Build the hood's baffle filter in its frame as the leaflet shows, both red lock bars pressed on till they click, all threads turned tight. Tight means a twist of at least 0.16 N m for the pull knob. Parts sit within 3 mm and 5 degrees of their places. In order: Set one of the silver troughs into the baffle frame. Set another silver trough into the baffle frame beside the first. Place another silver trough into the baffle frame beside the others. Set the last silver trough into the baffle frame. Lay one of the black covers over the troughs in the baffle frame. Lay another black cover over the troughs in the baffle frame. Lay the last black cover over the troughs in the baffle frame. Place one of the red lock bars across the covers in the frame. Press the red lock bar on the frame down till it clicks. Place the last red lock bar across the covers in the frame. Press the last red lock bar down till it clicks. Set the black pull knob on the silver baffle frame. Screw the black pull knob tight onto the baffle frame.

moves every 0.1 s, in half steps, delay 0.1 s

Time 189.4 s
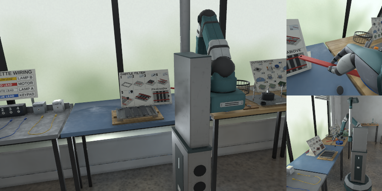C515 R584604650451578539562500579005t516533624i516560626m507544565e598484572

B547500500
B542500500
B537500500
B532500500
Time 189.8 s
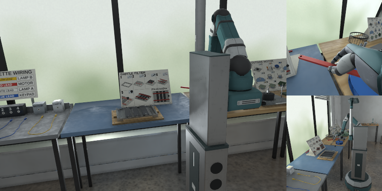C515 R602604653451578539562500579005t516533624i516560626m507544565e615484575

B526500500
B520500500
B514500500
B508500500
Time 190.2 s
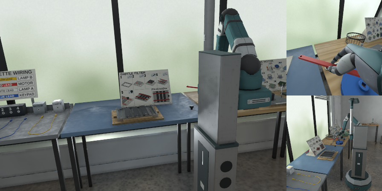C515 R612604655451578539562500579005t516533624i516560626m507544565e623484576

B503500502
B500500508
B499500519
Rt502505499 B500500532
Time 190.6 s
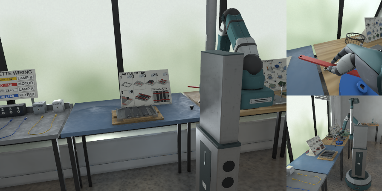C515 R612604655450578538561500579005t516533624i516560626m507544565e623484577

R499500498 B500500544
B500500554
R497498500 B500500563
R497498500 B500500570
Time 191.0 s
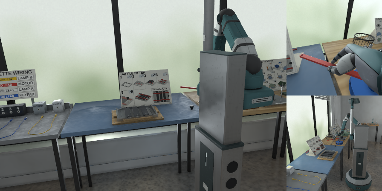C515 R596604654446578533552500586005t517532624i516559626m507544565e617484578

B500500576
B500500580
R499500498 B500500583
B500500583
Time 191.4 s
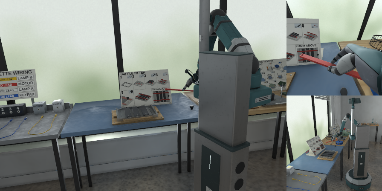C515 R563604646440578519530500595005t517532624i516559626m507544565e600484577

B500500582
B500500579
B500500575
B500500568
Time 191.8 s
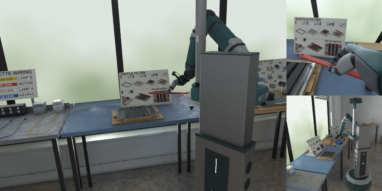C515 R534604632437578505507500600005t517532624i516559626m507544565e586484572

B500500560
B500500551
R501498502 B500500540
B500500529
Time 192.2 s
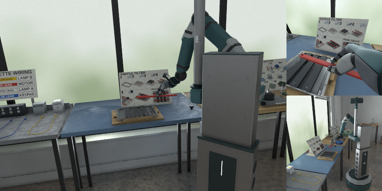C515 R515604617437578494491500600005t517532624i516559626m507544565e577484568

B500500517
R503500500
hold
hold
